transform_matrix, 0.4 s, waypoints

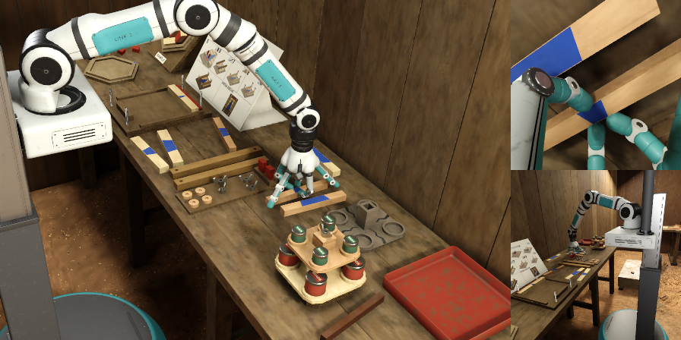R 657 -189 814, 0 0 -100, -3 100 0, 21, tips 0 -19 133, 112 -36 130, 11 15 133, -10 15 133, -111 -36 131. Base. Camera -156 -1343 1827, 42 72 -56, 88 -47 5
matrix: -1.000 -0.030 0.001 0.657 -0.030 1.000 0.000 -0.189 -0.001 0.000 -1.000 0.814; gripper: 0.021; thumb: 0.000 -0.019 0.133; index: 0.112 -0.036 0.130; middle: 0.011 0.015 0.133; ring: -0.010 0.015 0.133; little: -0.111 -0.036 0.131
base: 0.000 0.000 0.000

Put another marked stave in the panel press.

matrix: -1.000 -0.030 0.001 0.657 -0.030 1.000 0.000 -0.188 -0.001 0.000 -1.000 0.825; gripper: 0.006; thumb: 0.000 -0.012 0.129; index: 0.102 -0.033 0.138; middle: 0.007 0.009 0.129; ring: -0.007 0.009 0.129; little: -0.101 -0.033 0.139
